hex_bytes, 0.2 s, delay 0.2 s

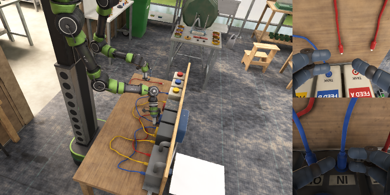R 156 1022 878, 28 96 -6, 19 0 98, 18, tips 0 -17 127, 12 18 130, -12 18 130. L 103 956 1305, 39 92 -7, 39 -10 91, 31, tips 0 24 130, 12 -24 130, -12 -23 130. Base. Camera 1895, 5 67 74, 100 -8 0

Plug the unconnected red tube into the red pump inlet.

9CE7336797E175680AC528008008008008008008008008008058017FB800800800C218008008008008008008008008007FC8007FF
